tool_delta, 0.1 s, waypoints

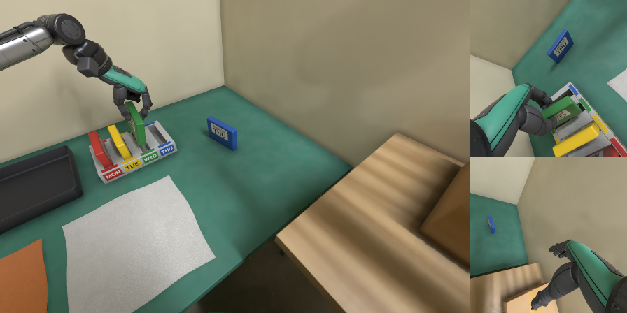R 265 -31 183, 0 100 0, 10 0 100, 96, tips 15 -12 123, 21 106 124, 4 106 125, -13 107 122, -28 104 102. L -286 306 459, -25 97 -5, -78 -24 -58, 16, tips 15 -31 125, 24 -61 126, 6 -62 125, -10 -42 56, -22 -42 51. Base. Head 6 38. Camera 1281, -1 72 69, 100 1 0

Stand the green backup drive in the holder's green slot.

R499500500500500500500 L501495513498503497486t504481493i498511496m500508497r500500500l500500500 B500500500 E500499
